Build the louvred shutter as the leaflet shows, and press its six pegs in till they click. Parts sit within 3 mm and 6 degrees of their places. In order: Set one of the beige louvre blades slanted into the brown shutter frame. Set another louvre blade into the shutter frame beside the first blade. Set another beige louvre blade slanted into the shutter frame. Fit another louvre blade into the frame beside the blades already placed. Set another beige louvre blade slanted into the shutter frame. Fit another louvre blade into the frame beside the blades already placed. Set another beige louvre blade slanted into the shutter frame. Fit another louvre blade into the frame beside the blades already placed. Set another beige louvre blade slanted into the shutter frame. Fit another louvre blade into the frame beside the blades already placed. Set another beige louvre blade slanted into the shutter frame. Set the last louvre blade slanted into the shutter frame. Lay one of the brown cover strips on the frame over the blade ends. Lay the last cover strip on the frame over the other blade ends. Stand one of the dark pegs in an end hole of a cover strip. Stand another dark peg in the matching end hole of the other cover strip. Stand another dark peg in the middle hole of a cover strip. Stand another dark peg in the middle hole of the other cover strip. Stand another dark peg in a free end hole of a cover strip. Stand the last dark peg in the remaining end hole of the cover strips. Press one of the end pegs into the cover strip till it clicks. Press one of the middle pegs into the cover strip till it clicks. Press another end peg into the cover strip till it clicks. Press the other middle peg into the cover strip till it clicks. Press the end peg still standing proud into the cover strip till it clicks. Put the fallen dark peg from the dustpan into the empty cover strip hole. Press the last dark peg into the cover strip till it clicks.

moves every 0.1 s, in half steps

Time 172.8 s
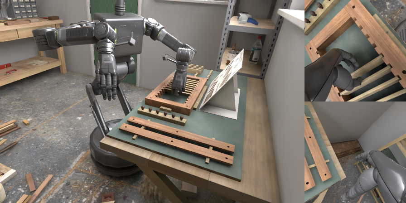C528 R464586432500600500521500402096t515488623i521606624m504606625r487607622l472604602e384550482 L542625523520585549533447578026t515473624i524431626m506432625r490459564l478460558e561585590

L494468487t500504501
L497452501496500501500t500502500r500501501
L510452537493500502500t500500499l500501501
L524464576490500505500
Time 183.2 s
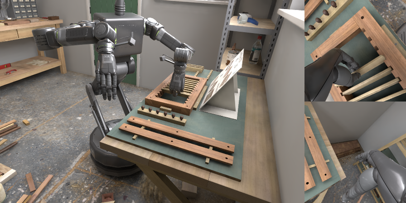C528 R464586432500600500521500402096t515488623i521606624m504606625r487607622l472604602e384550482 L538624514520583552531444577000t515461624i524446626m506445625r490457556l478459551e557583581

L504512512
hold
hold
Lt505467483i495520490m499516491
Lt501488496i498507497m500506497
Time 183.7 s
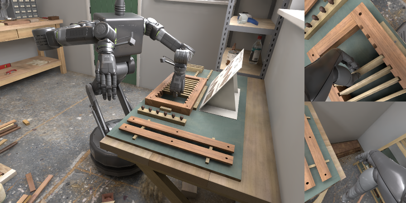C528 R464586432500600500520500402096t515488623i521606624m504606625r487607622l472604602e384550482 L539625515521583552532444577000t515461624i524446626m505445625r490457556l478459551e557584582

Lt500501500i500499500m501500500
Lt500501500i499499500m501499500
Lt500501500i500498500m500498500
Lt500501500i499498500m500498500
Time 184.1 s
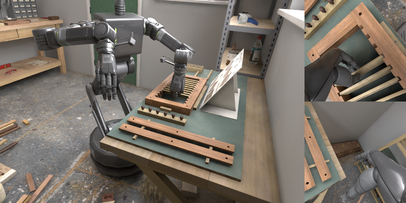C528 R464586432500600500521500402096t515488623i521606624m504606625r487607622l472604602e384550482 L539625515521583552532444577005t515464625i524443626m506443626r490457556l478459551e557584582

Lt500505499i500494499m500495499r500501501l500501501
Lt500511499i500489499m500490499r500501502
Lt500510500m500490500r500502506l501502505
Lr500501504l501501504
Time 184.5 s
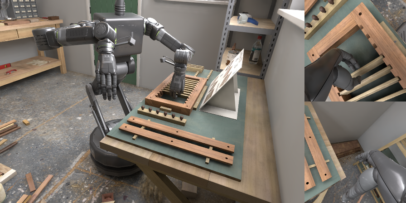C528 R464586432500600500521500402096t515488623i521606624m504606625r487607622l472604602e384550482 L539625515521583552532444577023t515472624i524434625m506434625r490458558l478460553e557584582

Lr500501506
Lr500501505l500500502
hold
Ll500500502
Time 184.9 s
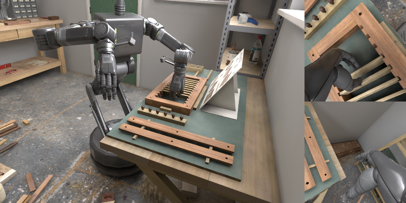C528 R464586432500600500521500402096t515488623i521606624m504606625r487607622l472604602e384550482 L539625515521583552532444577028t515475624i524432625m506431625r490460565l478461557e557584582

L499496502r500500501
L495478490l500500502
L492456487
L504450518495500502500l501500501
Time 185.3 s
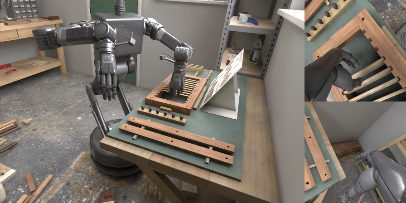C528 R464586432500600500521500402096t515488623i521606624m504606625r487607622l472604602e384550482 L538621514521583552532444577028t515475624i524432625m506431625r490460566l478461559e556582580

L520458564490500503500l501500501
L536474597488500504500
L540486611487500506500e555508616
L539496613489500507500
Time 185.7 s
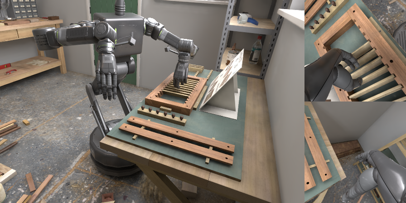C528 R464586433500600500521500402096t515488623i521606624m504606625r487607622l472604602e384550482 L545615533518588544533453581028t515475624i524432625m506431625r490460566l479461559e566583597

L537498612490500505500
L538496611490500505500
L537496612490500505500
L539496613489500507500
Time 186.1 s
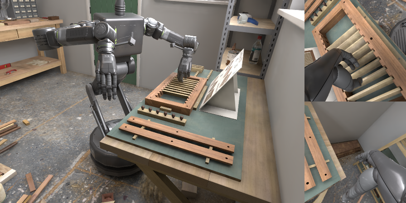C528 R464586432500600500521500402096t515488623i521606624m504606625r487607622l472604602e384550482 L552615555515592537535460585028t515475624i524432625m506431625r490460566l479461559e572582626

L539496613487500506500
L538496611488500504500
L537496612490500505500
L538496611489502507500
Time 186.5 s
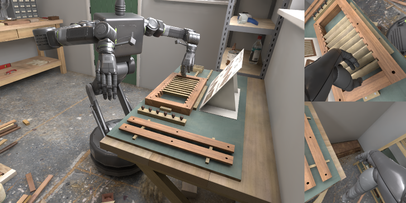C528 R464586433500600500521500402096t515488623i521606624m504606625r487607622l472604602e384550482 L559615575512595529536468588028t515475624i524432625m506431625r490460566l479461559e570569658

L538496611489502507500
L538494611488500504500e434348600
L538494611488500504500e425358576
L540494611488498504500e421388562
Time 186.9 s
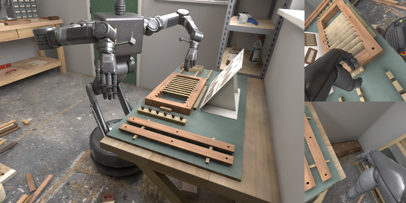C528 R464586433500600500520500402096t515488623i521606624m504606625r487607622l472604602e385550482 L568615600508598520539479590028t515475624i524432625m506431625r490460566l479461559e557539679

L540496611488500504500e429426547
L540494609488500504500
L538498611488502504500
L536500610490502505500
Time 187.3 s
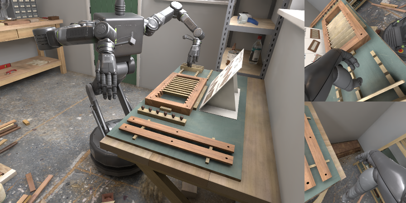C528 R464586433500600500521500402096t515488623i521606624m504606625r487607622l472604602e385550482 L575614620505599512539487591028t515475624i524432625m506431625r490460566l479461559e543528688

L534504603490502505500
L524520572492500504500
L513532536
L505524510500502500500
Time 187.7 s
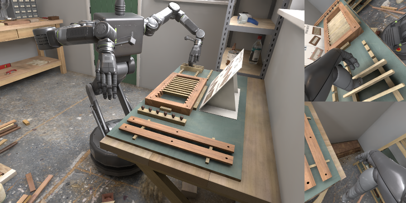C528 R464586433500600500521500402096t515488623i521606624m504606625r487607622l472604602e385550482 L581619636502600506539494592028t515475624i524432625m506431625r490460566l479461559e539530692

hold
L498500499
hold
hold
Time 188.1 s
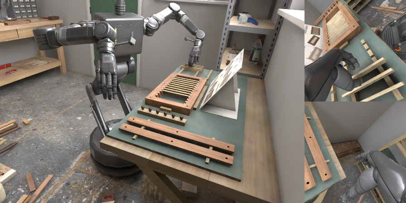C528 R464586433500600500521500402096t515488623i521606624m504606625r487607622l472604602e385550482 L581619636503600506540493592028t515475624i524432625m506431625r490460566l479461559e539530692

hold
L499498497
L498498495
hold
L499498496
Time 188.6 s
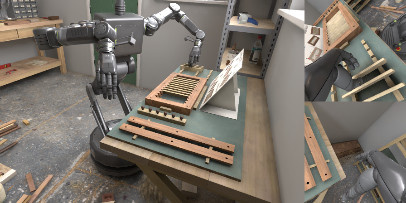C528 R464586433500600500521500402096t515488623i521606624m504606625r487607622l472604602e385550482 L580619635503600506540493592028t515475624i524432625m506431625r490460566l479461559e539530692

hold
hold
hold
L498510499t500495500i500505500m500505500
L497522501
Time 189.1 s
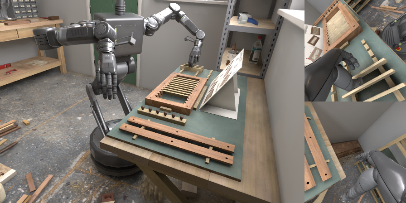C528 R464586433500600500521500402096t515488623i521606624m504606625r487607622l472604602e385550482 L580620635503600506539493592026t515474624i524433625m506432625r490460566l479461559e540531692

L497528501t500495500i500505500m500505500
L500524500t500496500i500505500m500505500
L500514500t500496500i500505500m500505500
Lt500496500i500505500m500505500
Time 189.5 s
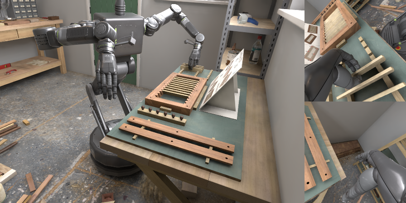C528 R464586433500600500521500402096t515488623i521606624m504606625r487607622l472604602e385550482 L580625636503600506540493592013t515468624i524439626m506439626r490460566l479461559e542532691

Lt500496500i500506500m500505500
Lt500496500i500506500m500505500
Lt500495500i500506500m500506500
Lt500500499i500501500m500506500
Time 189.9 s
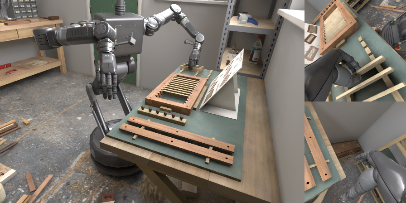C528 R464586433500600500521500402096t515488623i521606624m504606625r487607622l472604602e385550482 L580625636503600506540493592005t515465625i524445626m506444626r490460566l479461559e542532691

Lt502484494i498509496m499507496r500500499l500500499
Lt504467484i496516492m499514490r500500497l500500497
Lt506456474i494522488m498519486
L500494500t506458475i494521489r500500497l501500497
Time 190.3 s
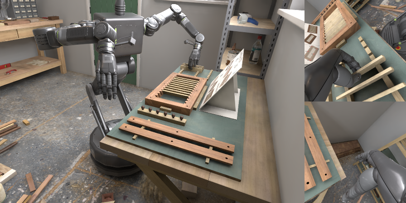C528 R464586433500600500520500402096t515488623i521606624m504606625r487607622l472604602e385550482 L580625635503600506540493592001t516462624i525447625m509447625r490460564l479461557e542532691

L500472500i493522489m495520488r500500497l501499498
L498446495r500500497l501499498
L488428473503500499500r500500497l500500498
L479430444505500498500
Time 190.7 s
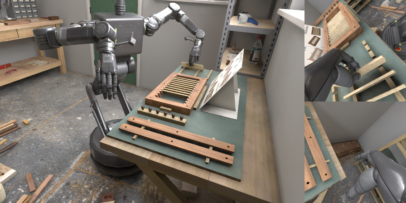C528 R464586433500600500521500402096t515488623i521606624m504606625r487607622l472604602e385550482 L580618635503600506539493592000t515461623i524446626m507446625r490460561l479460555e539529692

L470454416508500496500t507460476i494523488r500499497l500500498
L462482396510500495500
L458498388510502495500e552502461
L458498388508502494500r499499498l500499499
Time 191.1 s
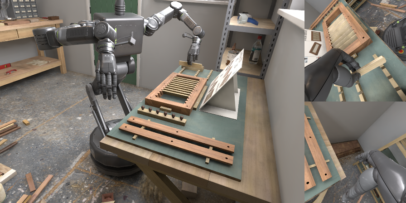C528 R464586433500600500520500402096t515488623i521606624m504606625r487607622l472604602e385550482 L573611614507599514540485591000t515461623i524446626m507446625r490459558l479460552e545527687

L457498386508500494500
L457498386508500494500
L459498393508500494500m497521486r500498499l500499499
L461496398508500494500
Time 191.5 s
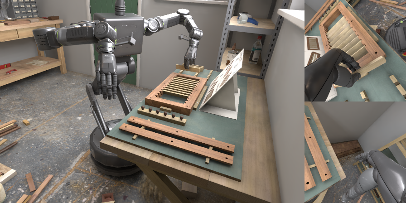C528 R464586433500600500520500402096t515488623i521606624m504606625r487607622l472604602e385550482 L564611591510597520540477589000t515461623i524446626m507446625r490458556l478459551e560541676

L463496394508500494500e565680398
L461498391508500494500e550668367
L459496386509500493500e538632342
L457498386509500493500e525586337
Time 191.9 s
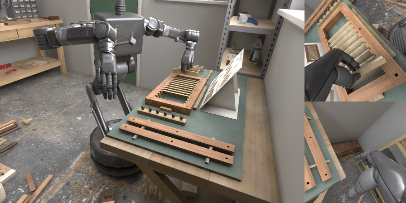C528 R464586433500600500521500402096t515488623i521606624m504606625r487607622l472604602e385550482 L557611570514595527539470587000t515461623i524446626m507446625r490457556l478458551e571575651

L455496385509502493500e512554337
L455496387509502493500
L455498391509502493500
L455498391509502493500
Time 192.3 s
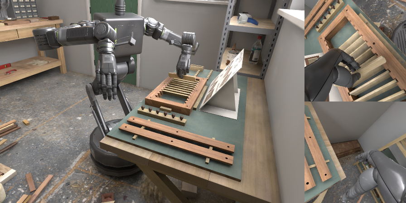C528 R464586432500600500521500402096t515488623i521606624m504606625r487607622l472604602e384550482 L548610546519592533538462584000t515461623i524446626m507446625r490457556l478458551e571583618

L457496392508502494500
L458498390508502494500
L460498391508500494500
L458498390509500493500
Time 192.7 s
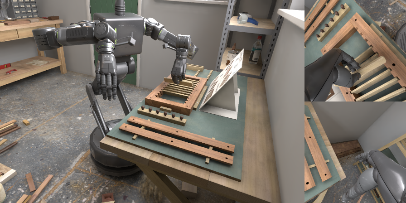C528 R464586432500600500521500402096t515488623i521606624m504606625r487607622l472604602e384550482 L540610523523589540537454581000t515461623i524446626m507446625r490457556l478458551e563582591

L458498390508502494500
L460502395506502494500e434458397
L475512426504502495500e454460431
L492524463501502496500e477480469
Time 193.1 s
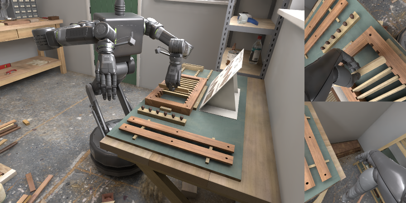C528 R464586432500600500520500402096t515488623i521606624m504606625r487607622l472604602e384550482 L532611502528585546535447577000t515461623i524446626m507446625r490457556l478458551e551574570

L503524492
hold
hold
hold
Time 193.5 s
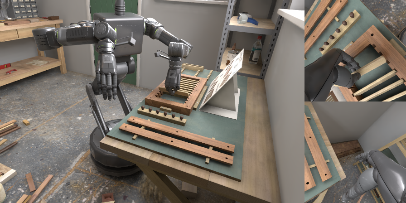C528 R464586432500600500521500402096t515488623i521606624m504606625r487607622l472604602e384550482 L532614501528585545535447577000t515461623i524446626m507446625r490457556l478458551e550574569

hold
hold
hold
L502498505
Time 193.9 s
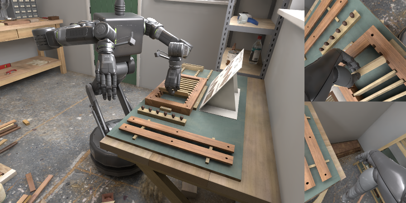C528 R464586432500600500520500402096t515488623i521606624m504606625r487607622l472604602e384550482 L532614501528585545535447577000t515461623i524446626m507446625r490457556l478458551e550574569

L502498507
hold
hold
hold
L499500502502496501500
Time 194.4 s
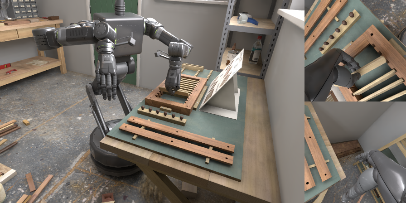C528 R464586432500600500521500402096t515488623i521606624m504606625r487607622l472604602e384550482 L532614501528585545535447577000t515461623i524446626m507446625r490457556l478458551e551574570

L501502504503494499500t508460477m497522486
L501502504501494498500
L502502505501496498500
L503508510
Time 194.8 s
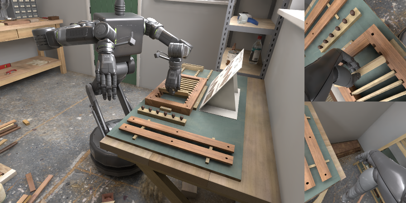C528 R464586432500600500521500402096t515488623i521606624m504606625r487607622l472604602e384550482 L532615502527584548531446578000t515461623i524446626m507446625r490457556l478458551e550575570

L504512512500498500500
L506516515
L504514514
L502512513
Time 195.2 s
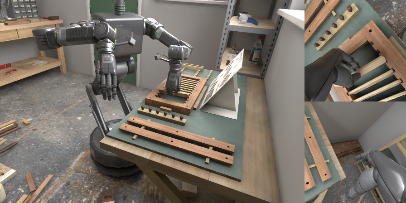C528 R464586432500600500521500402096t515488623i521606624m504606625r487607622l472604602e384550482 L533619504527584548531446578000t515461623i524446626m507446625r490457556l478458551e552577572

L501508511501498503500
L501506509502496505500
L504508508504494508500
L505512510502494507500
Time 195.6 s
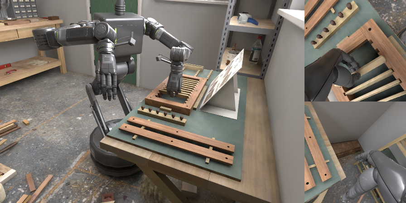C528 R464586432500600500521500402096t515488623i521606624m504606625r487607622l472604602e384550482 L534621505522584550530445578000t515461623i524446626m507446625r490457556l478458551e552578573

L506518515502496507500
L506520519
L506522519
L504514514
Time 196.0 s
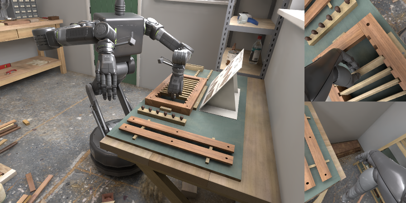C528 R464586432500600500521500402096t515488623i521606624m504606625r487607622l472604602e384550482 L535625508519584551531446578000t515461623i524446626m507446625r490457556l478458551e553581576

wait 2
Lt506469485i495518492m498517490
Lt502489496i498506498m499506497
Lt500501500i499499500m500499500
Lm500499500
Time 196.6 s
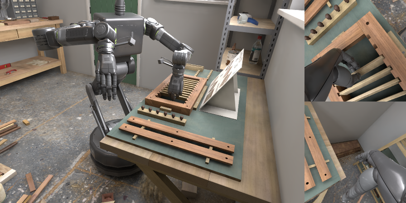C528 R464586432500600500520500402096t515488623i521606624m504606625r487607622l472604602e384550482 L535625508519584551531446578003t515463624i525445626m507445626r490457556l478458551e554582576

Lt500501500i500498500m500498500
Lt500501500i500498500
Lt500505499i500493499m500494499r500501501l500501501
Lt501511500i499489499m500490499r500501502
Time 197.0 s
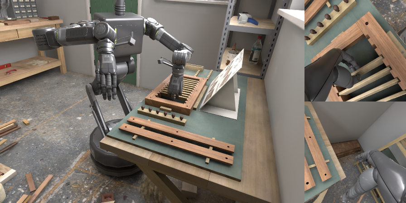C528 R464586432500600500520500402096t515488623i521606624m504606625r487607622l472604602e384550482 L535625509520584551531446578007t514464624i524443626m507443626r490457556l478458551e554582576

Li499489500m500490500r500502506l501502505
Lt500506501i500494500r500501504l501501503
Li500498500r500501507l501501506
hold
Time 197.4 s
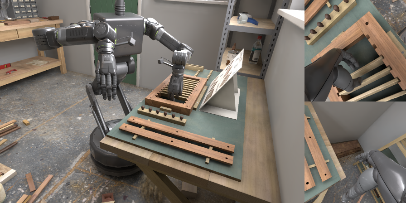C528 R464586432500600500521500402096t515488623i521606624m504606625r487607622l472604602e384550482 L535625508519584551531446578027t515474624i524432625m507432625r490459561l479460555e554582576

Lr500501504l500501504
Lt500501500
L500494500r500500501
L495474490t500502500
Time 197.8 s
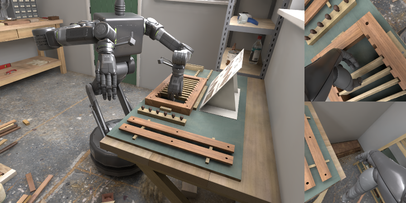C528 R464586432500600500521500402096t515488623i521606624m504606625r487607622l472604602e384550482 L535625508520584551531446578027t515474624i524432625m507432625r490460566l478461559e554581576

L494454487t500501500
L505448521495500502500
L521460567490500503500
L537474602488500504500
